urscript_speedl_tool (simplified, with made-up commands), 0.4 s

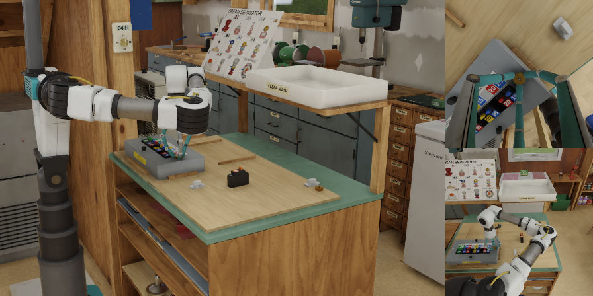R -169 602 1845, 0 100 0, -72 0 -69, 21, tips 0 -16 198, 16 8 199, -13 9 198. Base. Camera 1558, 0 30 95, 100 1 0

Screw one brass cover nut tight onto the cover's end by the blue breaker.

speedl(in_tool([0.000, 0.000, 0.002, 0.00, 0.00, 0.50]), a=5)
rq_move(219)
set_thumb([0.000, 0.000, 0.000])
set_index([0.000, 0.000, 0.000])
set_middle([0.000, 0.000, 0.000])
set_base([0.000, 0.000, 0.000])
